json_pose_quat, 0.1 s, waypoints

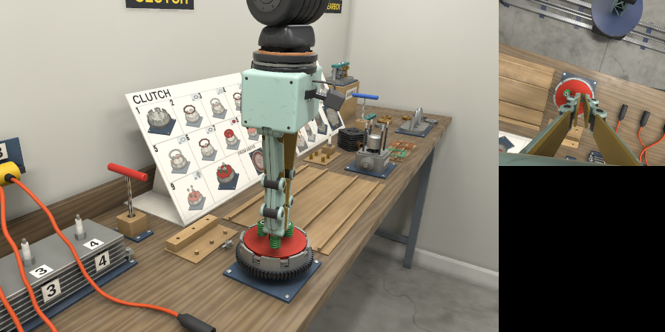R 747 -132 937, 0 0 -100, -14 99 0, 8. Camera 482 373 1250, 50 -79 -36, -84 -54 2
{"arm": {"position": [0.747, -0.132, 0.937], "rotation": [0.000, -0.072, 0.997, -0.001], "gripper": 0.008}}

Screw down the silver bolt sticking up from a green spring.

{"arm": {"position": [0.747, -0.133, 0.938], "rotation": [0.001, 0.102, 0.995, 0.001], "gripper": 0.000}}
